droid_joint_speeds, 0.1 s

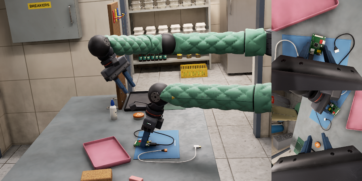R joints 92 62 -81 75 114 -115 -58, 779 -568 209, -36 33 -87, 91 -11 -41, 33. L joints 84 -14 -89 57 79 -68 13, 827 -453 19, 18 -30 -94, -86 -51 0, 44. Torso joints 594. Camera 1669 406 618, -66 -69 -31, -70 71 -8

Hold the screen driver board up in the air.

[0.14, 0.00, -0.20, 0.03, 0.08, 0.08, 0.01, 0.70, 0.04, 0.01, 0.03, 0.03, 0.02, -0.04, 0.02, 0.73, 0.002]
